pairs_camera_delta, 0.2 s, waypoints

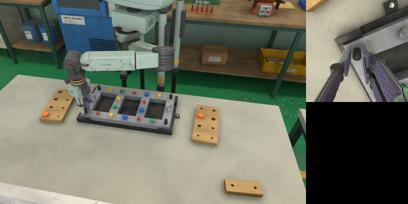R -315 27 1093, 0 76 65, 56 -54 63, 21. Base. Camera 806, 1 -76 -66

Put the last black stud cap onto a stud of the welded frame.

position x=+0 y=-7 z=-6 grip=+29 | base forward=+0 left=+0 turn_left=+0.0
